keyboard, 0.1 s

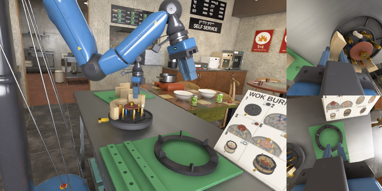R 169 81 581, 40 91 -3, 41 -21 -89, 22. L -24 279 987, 0 100 0, -21 0 -98, 31. Base. Camera 1226, 2 27 96, 100 -7 0

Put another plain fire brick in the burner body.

L> f1 x31
